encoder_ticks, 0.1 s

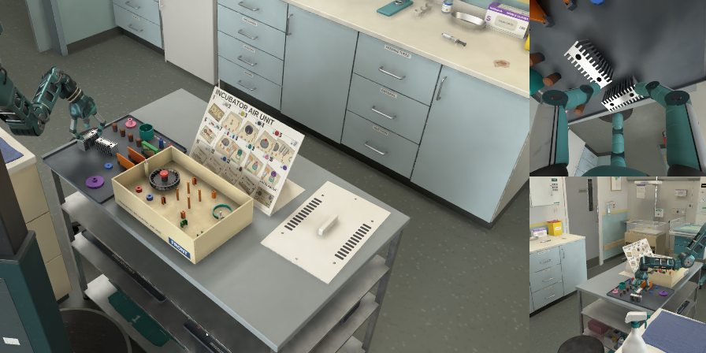R joints -4 26 70 -41 -94 -86, 546 -44 87, 10 -2 -99, 2 100 -1, 59, tips 0 -38 153, 33 19 152, -33 19 152. Torso joints 838. Base. Camera -1070 -787 1308, 76 4 -65, 9 -100 4
2004,2344,2848,1579,983,1065,59,0,-38,153,33,19,152,-33,19,152,838,0,0,2048

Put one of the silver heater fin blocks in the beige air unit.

1976,2392,2740,1591,1002,1059,59,0,-39,152,33,19,153,-33,18,152,838,0,0,2048
